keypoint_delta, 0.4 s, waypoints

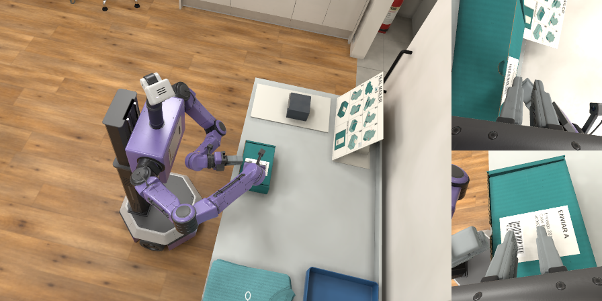R 236 1528 865, 12 77 63, 98 0 -19, 29. L 170 1525 889, 99 8 12, 8 -100 -2, 15. Base. Camera 1630, 6 85 52, 100 -7 0

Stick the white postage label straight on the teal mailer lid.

R493516502498501500498501500 L501500500499501500499501500 B500500500
